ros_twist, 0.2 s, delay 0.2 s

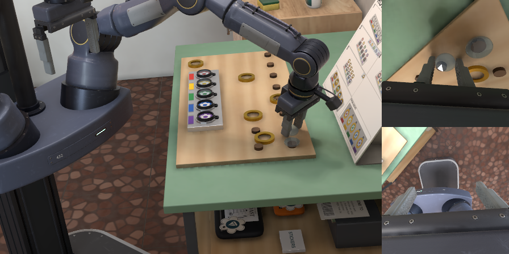R 336 -101 1133, 0 0 -100, 0 -100 0, 110. L 590 322 830, -30 14 -94, -18 -98 -9, 36. Camera 1263 -812 1583, -58 65 -49, 78 62 -9

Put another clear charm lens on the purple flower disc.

right_twist: {linear: {x: 0.000, y: 0.000, z: 0.000}, angular: {x: 0.00, y: 0.00, z: 0.00}}
right_gripper: {position: 0.110}
left_twist: {linear: {x: -0.050, y: -0.035, z: 0.089}, angular: {x: -0.05, y: -0.12, z: 0.00}}
left_gripper: {position: 0.033}
